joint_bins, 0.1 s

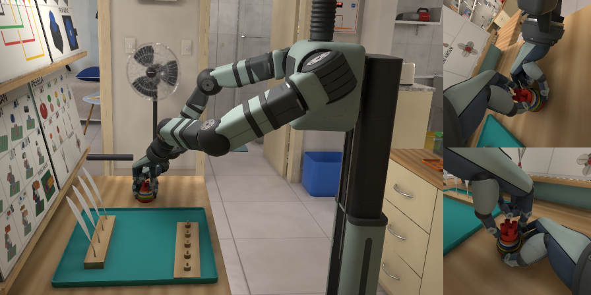R joints 79 11 -6 58 -56 9 3, 546 -117 814, -15 70 -70, 98 21 0, 28, tips 11 11 104, 12 67 105, 6 38 53, -9 37 47. L joints 57 1 106 64 37 43 -97, 545 -108 851, 1 0 -100, -86 51 -1, 14, tips 12 -20 104, 13 -57 105, 5 -36 62, -9 -34 55. Torso joints 818. Base. Camera 325 1257 1364, -1 -96 -27, -100 0 4

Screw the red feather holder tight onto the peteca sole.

128 128 128 128 128 128 128 41 128 128 128 128 128 128 128 128 128 128 128 128 128 128 128 128 128 128 128 0 129 124 125 129 132 124 128 128 128 128 128 128 128 128 128 128
